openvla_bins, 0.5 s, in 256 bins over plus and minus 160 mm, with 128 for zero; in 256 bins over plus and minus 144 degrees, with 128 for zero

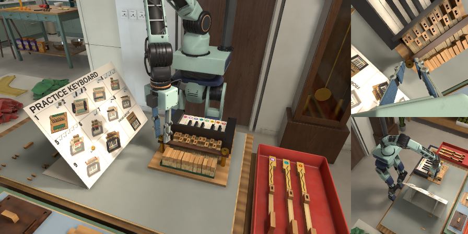R -48 61 789, -1 86 51, 76 34 -56, 34. Base. Camera 579, 0 -84 -54

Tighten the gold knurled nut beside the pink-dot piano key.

128 128 128 128 128 128 20 128 128 128
